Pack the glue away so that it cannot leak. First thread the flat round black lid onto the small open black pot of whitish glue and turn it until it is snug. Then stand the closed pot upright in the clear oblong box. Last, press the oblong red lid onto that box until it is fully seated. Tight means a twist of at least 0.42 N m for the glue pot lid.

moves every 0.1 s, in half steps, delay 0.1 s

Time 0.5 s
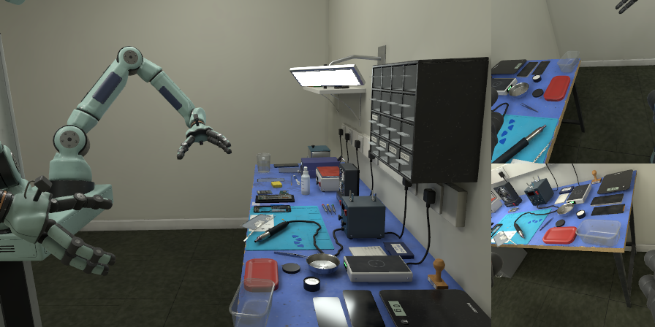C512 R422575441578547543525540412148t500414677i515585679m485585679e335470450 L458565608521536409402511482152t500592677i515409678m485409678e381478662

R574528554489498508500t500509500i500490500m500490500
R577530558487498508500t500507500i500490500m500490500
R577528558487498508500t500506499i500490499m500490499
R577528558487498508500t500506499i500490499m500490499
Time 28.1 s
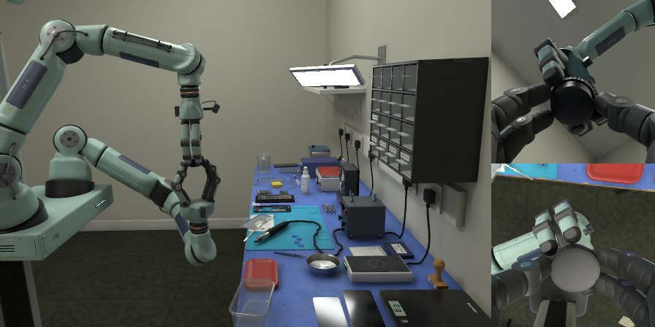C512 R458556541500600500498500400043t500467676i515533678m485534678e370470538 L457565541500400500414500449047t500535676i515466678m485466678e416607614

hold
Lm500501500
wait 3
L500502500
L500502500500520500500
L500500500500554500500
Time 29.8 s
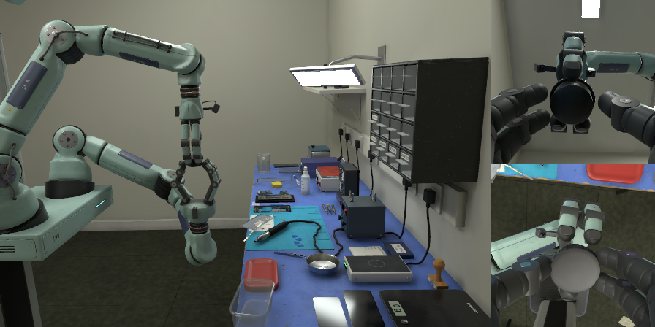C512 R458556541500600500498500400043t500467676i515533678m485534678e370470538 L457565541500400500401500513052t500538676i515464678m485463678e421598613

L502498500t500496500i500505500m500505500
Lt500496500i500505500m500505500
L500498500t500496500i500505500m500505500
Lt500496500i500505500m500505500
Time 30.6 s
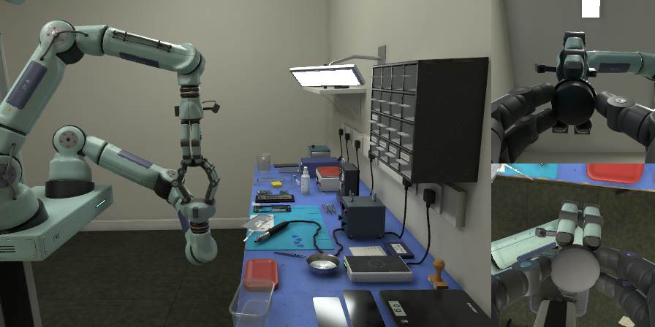C512 R458556541500600500498500400043t500467676i515533678m485534678e370470538 L458564541500400500401500512039t500534677i515472678m485472678e421598613

L500500500500440500500t500475491i500517494m500517494
L500500500500438500500i500518494m500518494e486524504
L500500500500438500500i500519494
L500500500500442500500
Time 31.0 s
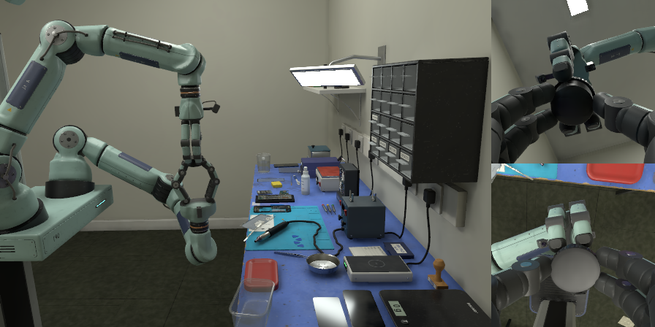C512 R458556541500600500498500400043t500467676i515533678m485534678e370470538 L458564540500400500403500474036t500531676i515473678m485473677e419603614

L500502502500462500500
hold
hold
hold
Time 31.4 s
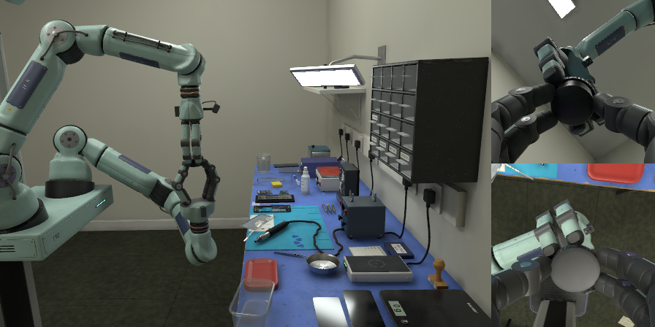C512 R458556541500600500498500400043t500467676i515533678m485534678e370470538 L458564541500400500414500449036t500531676i515473678m485473677e416607615

Lt500488497i500509498m500509498
Lt500499500i500501500m500501500
Lt500501500i500499500m500499500
hold
Lt500500499i500499500m500499500
Li500499500m500499500
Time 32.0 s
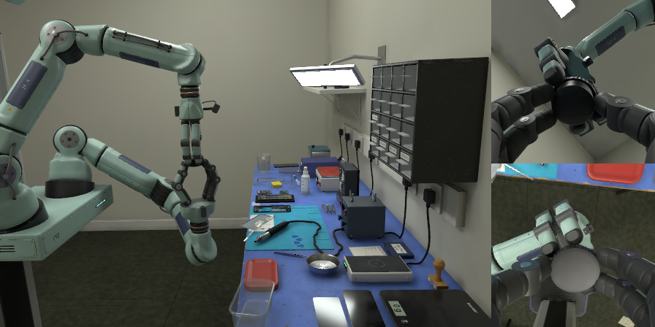C512 R458556541500600500498500400043t500467676i515532678m485534678e370470538 L458564541500400500414501449040t500533676i515471678m485471678e416607615

Lt500504500i500495500m500495500
Lt500506501i500493500m500492500
Lt500506501m500494500
Lt500502500
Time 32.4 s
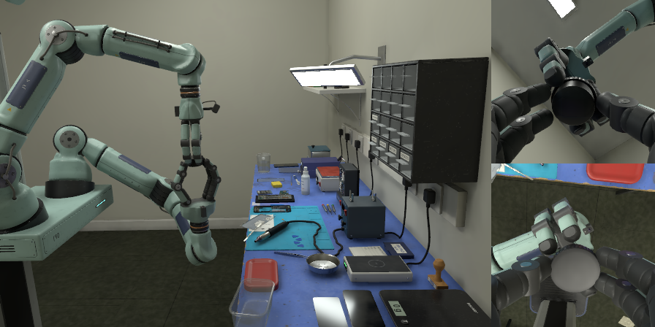C512 R458556541500600500498500400043t500467676i515533678m485534678e370470538 L458564541500400500414500449050t500538676i515466678m485465678e416607615

hold
Lt500499500
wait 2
L500500500500520500500
L500500500500556500500
L500500498500582500500e523458493
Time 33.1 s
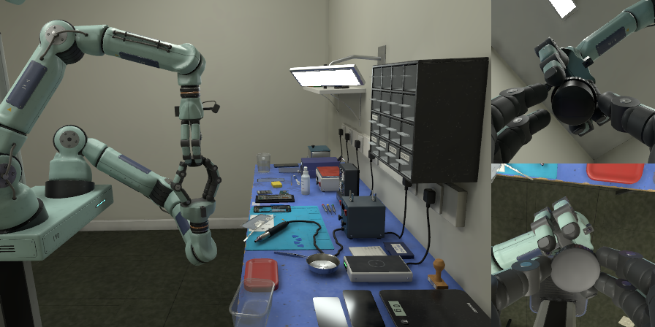C512 R458556541500600500498500400043t500467676i515533678m485534678e370470538 L458564541500400500412500453052t500538676i515464678m485464678e417606615

L500500498500592500500
L500500500500572500500
L500498500500536500500
L500498500
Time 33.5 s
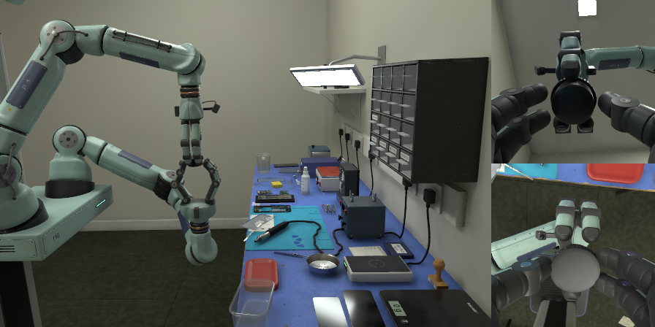C512 R458556541500600500498500400043t500467676i515533678m485534678e370470538 L458565541500400499400500509052t500538676i515464678m485464678e421598613

hold
hold
Lt500497500i500504500m500503500
Lt500495500i500505500m500505500
Li500505500
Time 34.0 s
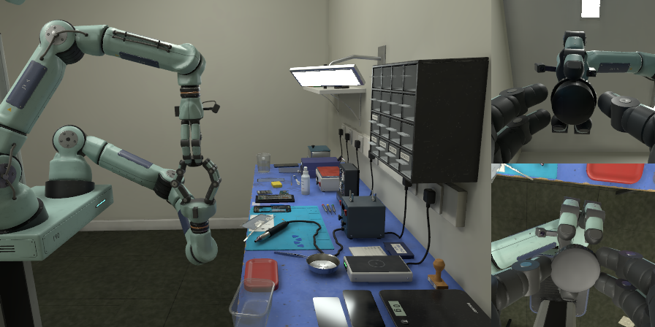C512 R458556541500600500498500400043t500467676i515533678m485534678e370470538 L458564541499400500401500513051t500538676i515464678m485464678e421598613

Lt500495500i500505500m500505500
Lt500495500i500505500m500505500
Lt500501500i500505500m500505500
Lt500501500i500501500m500505500
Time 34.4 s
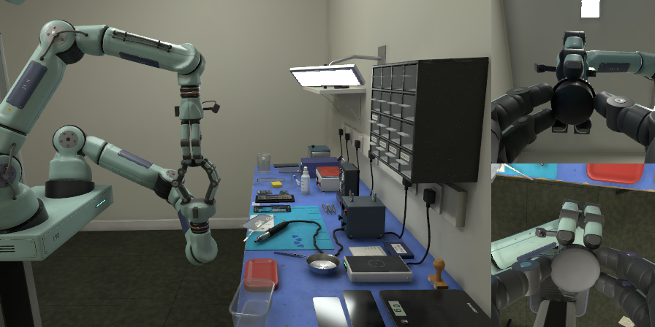C512 R458556541500600500498500400043t500467676i515533678m485534678e370470538 L458564541499400500401501513040t500533677i515470678m485470678e421598613

L500498500500496500500t500495499i500503499m500502499
L498498500500476500500t500484495i500509497m500508497
L498498500500454500500t500479494i500513496m500511497
L500500500500442500500t500482494m500512497
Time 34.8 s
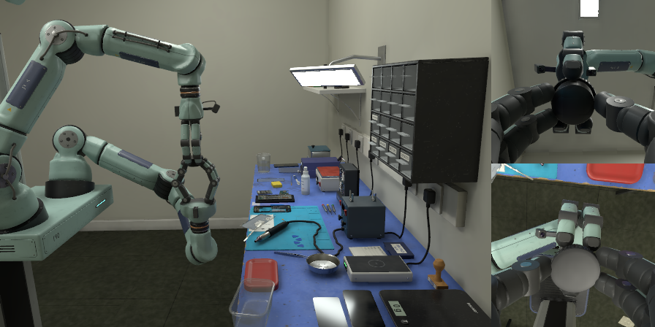C512 R458556541500600500498500400043t500467676i515533678m485534678e370470538 L458564540499400500400501506038t500532676i515472678m485472678e421599613

L502500500500438500500t500483495i500514496e486524504
L500500500500438500500
L500500502500442500500t500482495i500515496m500513496
L500502502500464500500
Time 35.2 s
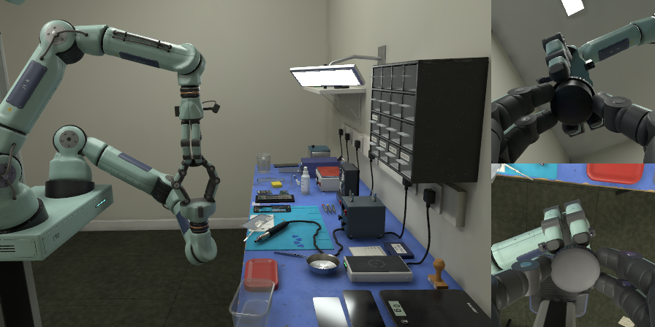C512 R458556541500600500498500400043t500467676i515533678m485534678e370470538 L458564540500400500407500464036t500530676i515472678m485472678e418604614

L500500500500486500500t500480493i500516495m500515495
L500500500t500477492i500518494m500517495
Rt500523493i500480494 Lt500476491i500519494m500517494
hold
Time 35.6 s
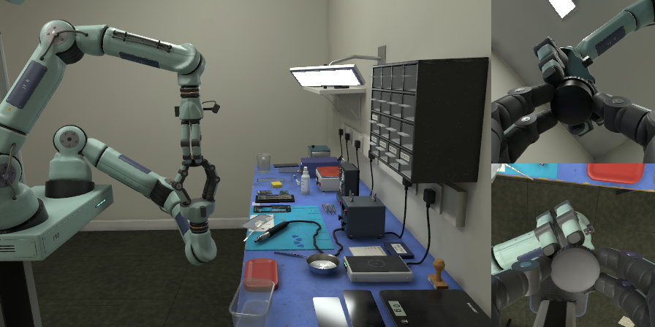C512 R458556541500600500498500400043t500467676i515533678m485534678e370470538 L457564540500400500414500449036t500530676i515472678m485473678e416607614

Lt500488497i500510498m500509498
Lt500501500i500500501m500500501
Li500499500m500499500
hold
L500500500t500500499i500499499m500499499
hold
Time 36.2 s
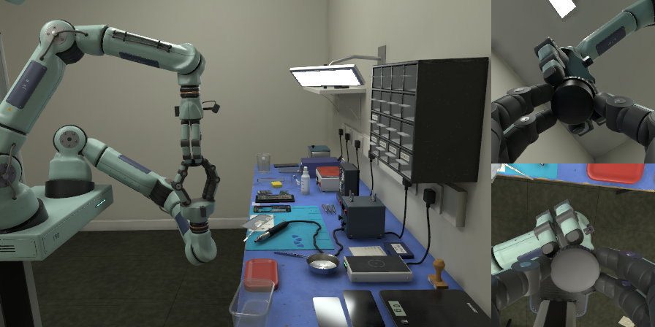C512 R458556541500600500498500400043t500467676i515532678m485534678e370470538 L458564541500400500414500449040t500533676i515470678m485471678e416607614

Lt500504500i500495500m500495500
Lt500507500i500493500m500492500
Li500494500m500493500
L500500500t500502500i500497500m500497500
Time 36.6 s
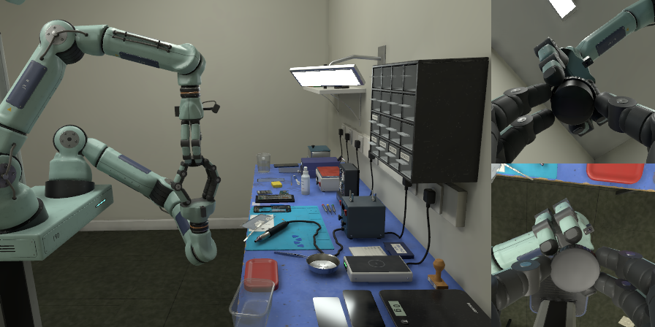C512 R458556541500600500498500400043t500467676i515532678m485534678e370470538 L458564541500400500414500449047t500536676i515467678m485467678e416607614

hold
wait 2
L500500500
L500500500500520500500
L500500500500556500500
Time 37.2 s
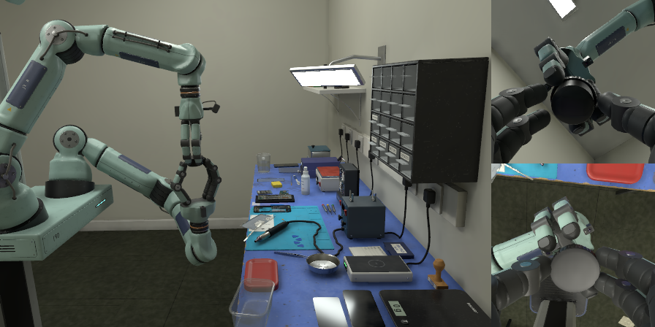C512 R458556541500600500498500400043t500467676i515532678m485534678e370470538 L458564541500400500414500449052t500538676i515464678m485464678e416607614

L500500500500582500500e524460495
L500500500500590500500
L500500500500572500500
L500498500500536500500
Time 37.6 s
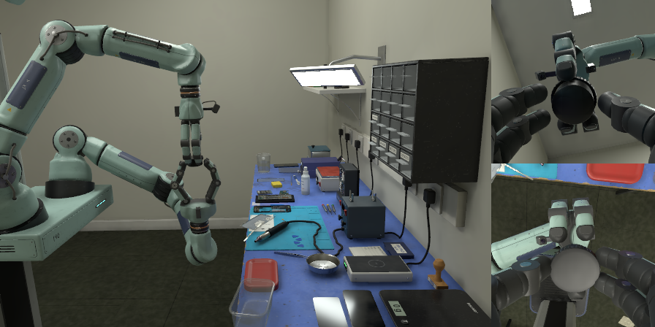C512 R458556541500600500498500400043t500467676i515532678m485534678e370470538 L458565541500400499400500497052t500538676i515464678m485464678e420600614

hold
hold
hold
L498500498t500497500i500503500m500503500
Lt500496500i500505500m500505500
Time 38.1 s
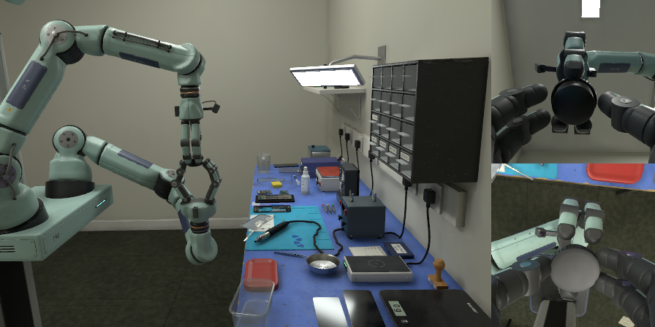C512 R458556541500600500498500400043t500467676i515532678m485534678e370470538 L458564541500400500401500513052t500538676i515464678m485464678e421598613

hold
Lt500496500i500505500m500504500
Lt500496500i500505500m500504500
Lm500504500
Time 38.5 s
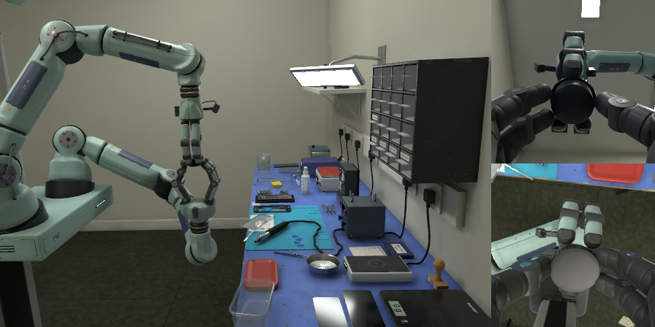C512 R458556541500600500498500400043t500467676i515532678m485534678e370470538 L458564540500400500401500512043t500534676i515469678m485468678e421598613

Lt500501500i500505500m500504500
L500498500t500501500i500501500m500499500
Lt500491498i500506498m500505498
Lt500481494i500512496m500512496
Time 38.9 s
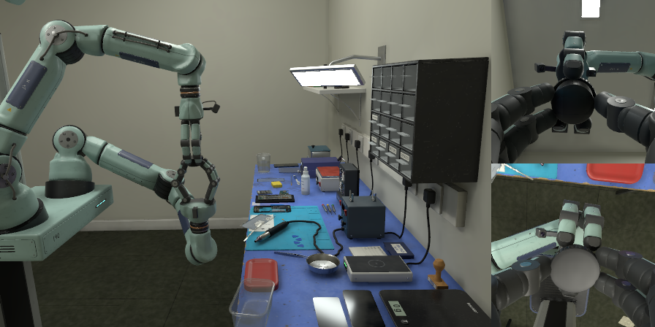C512 R458556541500600500498500400043t500467676i515532678m485534678e370470538 L458564541500400500401500512040t500534676i515471678m485471678e421598613

Lt500475491i500518494m500518494
L500500500500498500500t500477492m500517495
L500500500500484500500i500519494m500518495
L500500500500466500500
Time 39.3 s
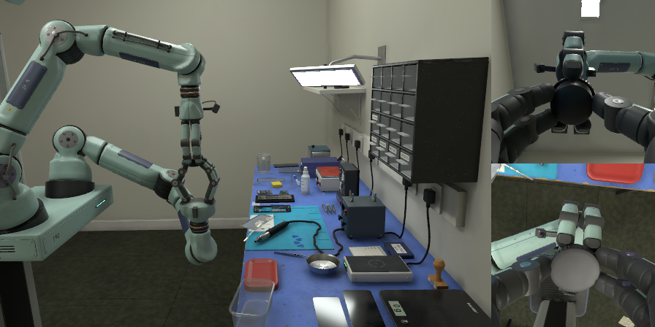C512 R458556541500600500498500400043t500467676i515532678m485534678e370470538 L457564540500400500401500512035t500530675i515472678m485472677e421598613

L500500500500456500500m500517495
L500500500500454500500e492516501
L500500500500456500500
L500500500500456500500
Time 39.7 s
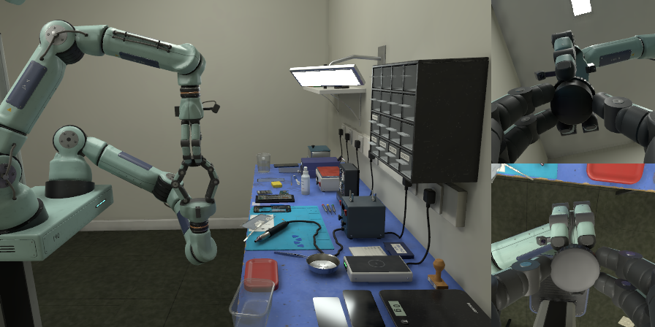C512 R458556541500600500498500400043t500467676i515532678m485533678e370470538 L458564540500400500401500485035t500530675i515472678m485473677e419601614

L500500500500454500500
L500500500500456500500
L500500500500472500500
L500500500500488500500
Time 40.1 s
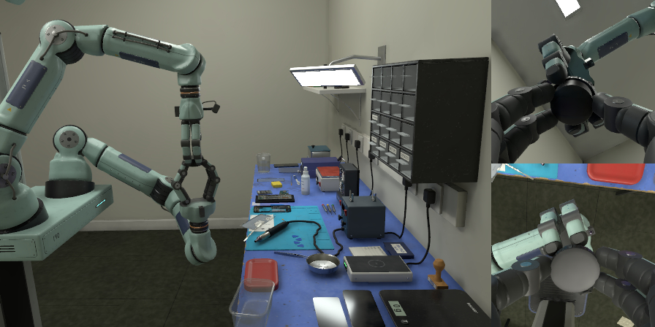C512 R458556541500600500499500400043t500467676i515532678m485533678e370470538 L458564540500400500410500456035t500530675i515472678m485473677e417605614

hold
hold
Lt500489497i500509498m500509498
L500502500500496500500t500499500i500501500m500501500
Lt500501500i500499500m500499500
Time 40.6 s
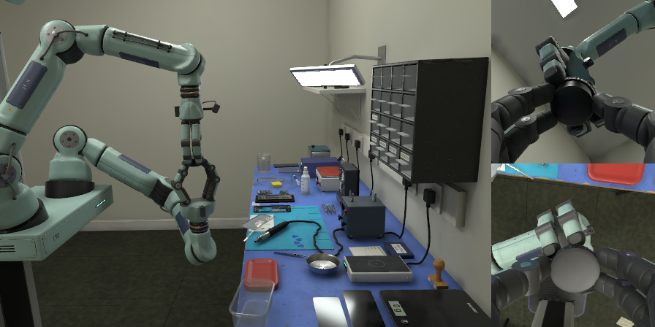C512 R458556541500600500499500400043t500467676i515532678m485533678e370470538 L457564540500400500412500452035t500530676i515472678m485473677e417606615

hold
Lt500500499i500500499m500499500
Li500500499m500499500
Lt500504500i500496500m500495500
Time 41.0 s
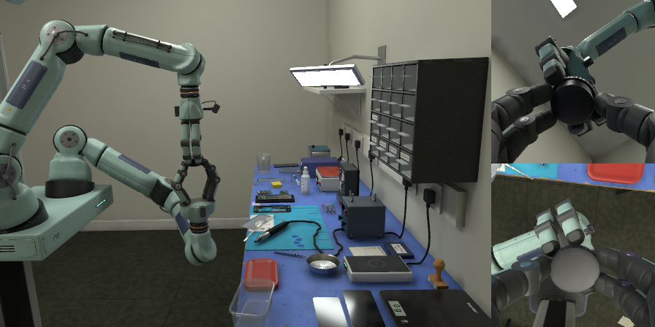C512 R458556541500600500498500400043t500467676i515532678m485533678e370470538 L457564540500400500413500451040t500533676i515470678m485471678e417606614

Lt500510500i500489500m500488500
Lt500513501i500488500m500487500
Lt500507501i500492500m500492500
hold
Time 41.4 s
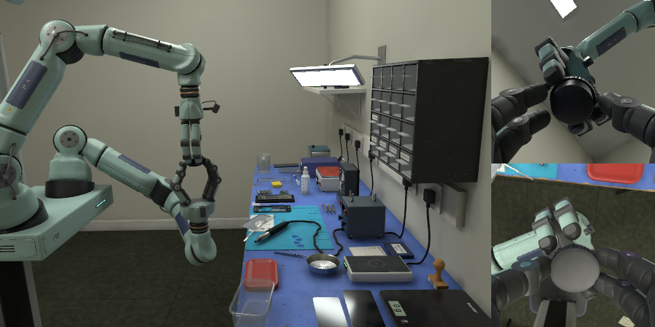C512 R458556541500600500498500400043t500467676i515532678m485533678e370470538 L457564540500400500413500451057t500541676i515462678m485461678e417606614

hold
Lt500499500
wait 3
R500502500 L500512500
L500530500e492510489
R505500491500502500500 L500550502e494506483
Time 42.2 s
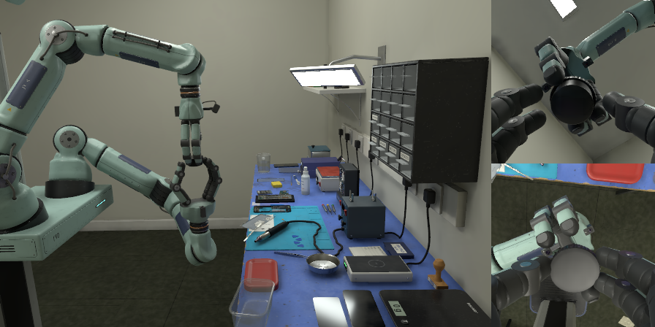C512 R458556541500600500498500400043t500467676i515532678m485533678e370470538 L457565541500400500413500451062t500543677i515459678m485459678e416607614

R513498474 L499560506500500502500e496504484
R525500448500504500500 L495558521501500506500e495508507
R540504422500506500500 L492546542502500512500e494510545
R548512407500508500500 L490530560502500516500e491514580
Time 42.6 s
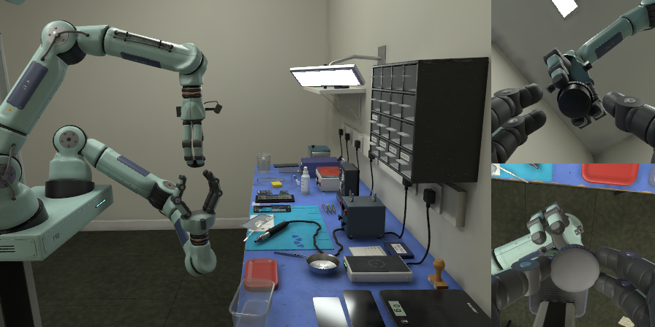C512 R460556536500600500496500400043t500467676i515532678m485533678e373471536 L457576542502400499413499451062t500543677i515459678m485459678e415608612

R549524404500508500500 L487518568503500520500e485516597
R548536405500508500500 L485510571503500520500
R546548409500506498500 L485506571502500518500
R545560413500506498500 L485506571502500518500
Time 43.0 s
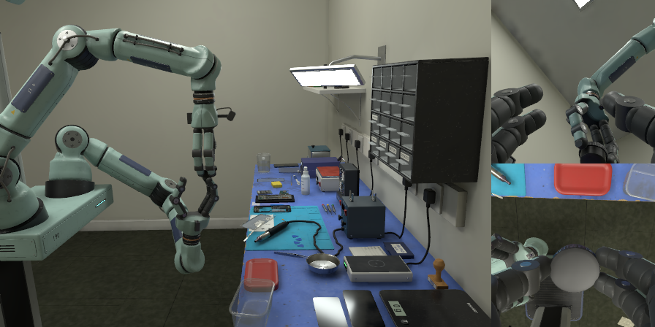C512 R471561517500600500491500400043t500467676i515532678m485533678e384476528 L455581556516401497414487451062t500543677i515459678m485459678e412611631

R543562417500506498500 L485506571502500518500
R541564418500506498500 L485506571502500518500
R541564418 L487506570502500518500
R543566417500504498500 L487506570504500518500e469490583
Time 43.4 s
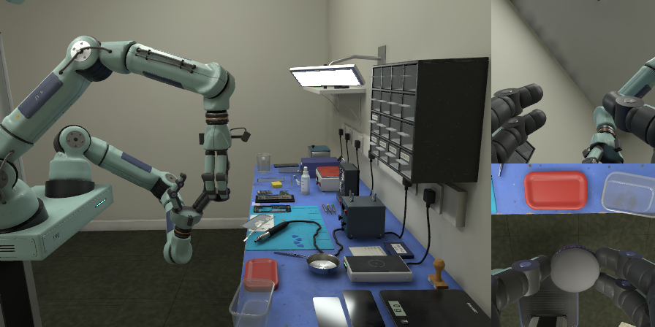C512 R480573499500600500486500401043t500467676i515532678m485533678e396484520 L452582570530405495417476450062t500543677i515459678m485459678e409609650

R543564419500506498500 L488506572502500518500
R541564420500506498500 L486506573503500520500
R541564420500506498500 L485506569503500520500
R541568420500506498500 L487506570502500518500
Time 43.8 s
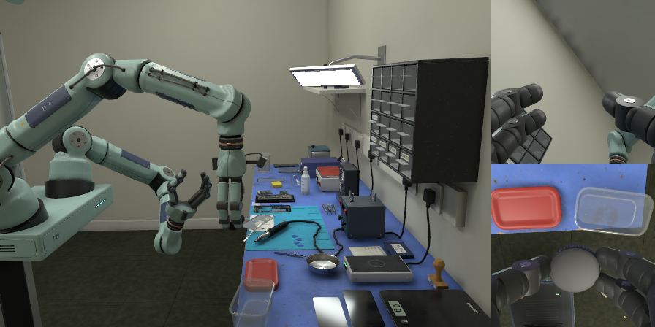C512 R489587482500600500483500401043t500467676i515532678m485533678e408497511 L449584585543410493421466450062t500543677i515459678m485459678e402605667

R542572422500506498500 L487506570502500518500e457476572
R537578432 L487506570502500518500e451476571
R531588445500502498500 L485506569502500518500e457468566
R521584463 L488504562502500516500
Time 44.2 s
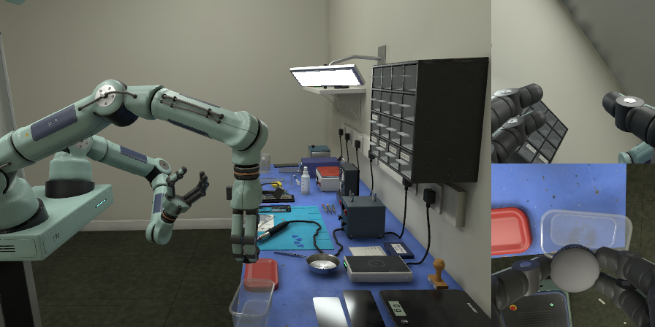C512 R498602466499600500479500402043t500467676i515532678m485533678e417515498 L447586599556418491426456449062t500543677i515459678m485459678e393599682

R513568478 L492504545502498512500
R509540491 L496502527501498506500
hold
L500500502500500500500
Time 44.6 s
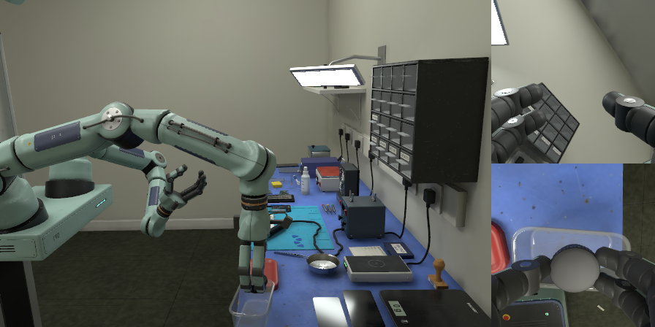C512 R501616460500600500479500402043t500467676i515532678m485533678e421527493 L445587609563423490431450448062t500543677i515459678m485459678e388593690

hold
hold
hold
R490510501
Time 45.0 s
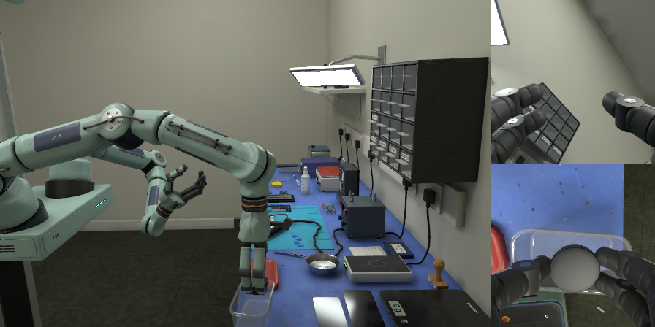C512 R501617461500600500479500402043t500467676i515532678m485533678e421527493 L445587610563423490431450448062t500543677i515459678m485459678e388593691

R482524504
R484540504
R492550503
R498558500 L500500500
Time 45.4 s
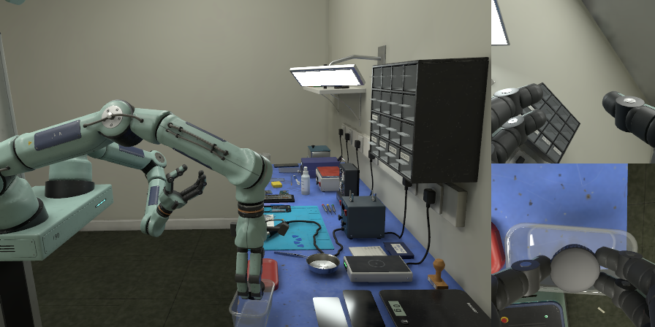C512 R499621461500600500479500402043t500467676i515532678m485533678e420525495 L445587610563423490431450448062t500543677i515459678m485459678e388593691

R500556500
R500546500
R500534498
R500524500
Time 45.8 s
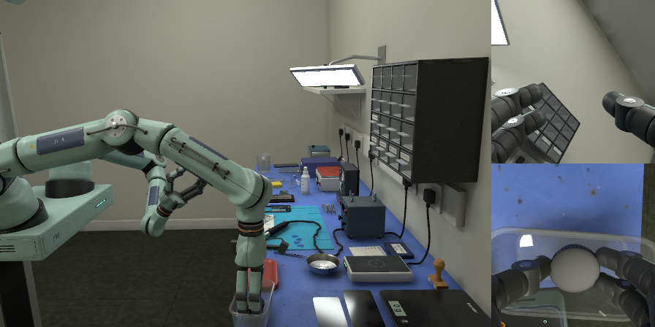C512 R498632461500600500479500402043t500467676i515532678m485533678e422531494 L445587610563423490431450448062t500543677i515459678m485459678e388593691

R500514500
hold
hold
R500500500
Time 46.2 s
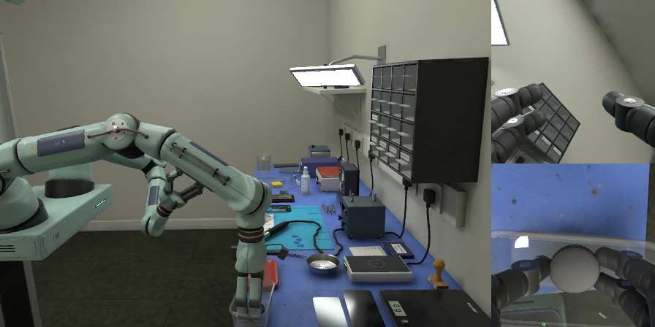C512 R498635461500600499479500402043t500467676i515532678m485533677e422533494 L445587610563423490431450448062t500543677i515459678m485459678e388593691

L500500500
hold
R500502500
R500500500
hold
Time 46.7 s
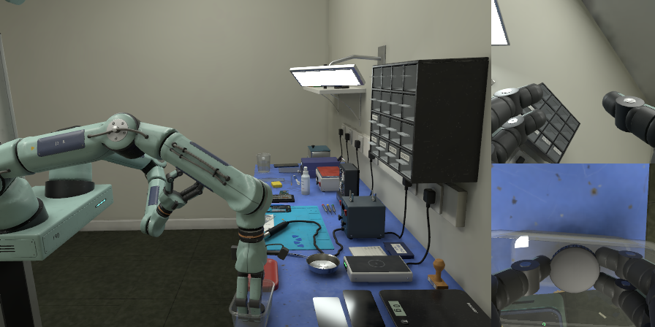C512 R498635461500600500479500402043t500467676i515532678m485533677e422533494 L445587610563423490431450448062t500543677i515459678m485459678e388593691

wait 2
Rt500523493i500482495m500482496
R500502500t500511497i500491498m500491498
R500506500t500499500i500499500m500499500
Ri500501500m500501500
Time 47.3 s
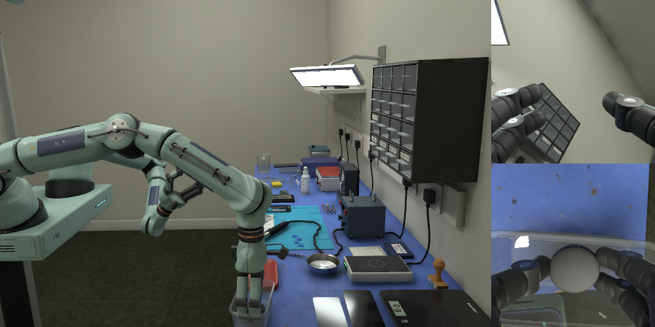C512 R498635461500600500479500402044t500466676i515532678m485533678e422533494 L445587610563423490431450448062t500543677i515459678m485459678e388593691

hold
Rt500501500i500501500m500501500
R498504500t500499500i500502500m500501500
Rt500495500i500506500m500505500
